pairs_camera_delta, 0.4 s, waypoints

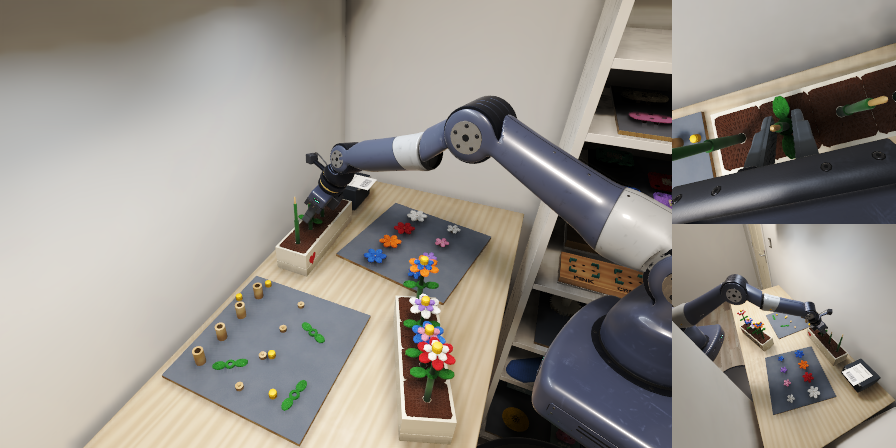R -70 -24 1117, -45 58 68, 43 -52 73, 20. Base. Camera 733, -1 -82 -57

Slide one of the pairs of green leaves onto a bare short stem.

position x=+0 y=+1 z=+0 rotation rx=+0.1 ry=+0.4 rz=+0.4 grip=+15 | base forward=+0 left=+0 turn_left=+0.1
